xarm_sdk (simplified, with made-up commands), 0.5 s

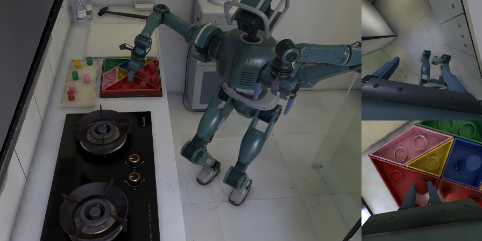R 310 -464 55, 15 -26 -96, -87 -50 0, 29. L 328 256 294, 0 0 -100, 0 -100 0, 110. Base. Camera 1269 536 1021, -61 -43 -67, -62 78 6
right.set_servo_cartesian([309.8, -464.2, 54.6, -179.9, -17.2, -60.1])
right.set_gripper_position(223)
left.set_servo_cartesian([328.5, 256.0, 294.2, 180.0, 0.0, 0.0])
left.set_gripper_position(850)
base.move(0.0, 0.0, 0.0)

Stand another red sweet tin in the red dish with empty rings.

right.set_servo_cartesian([309.6, -464.5, 53.6, -179.9, -17.1, -60.1])
right.set_gripper_position(315)
left.set_servo_cartesian([328.6, 255.9, 294.2, 180.0, 0.0, 0.0])
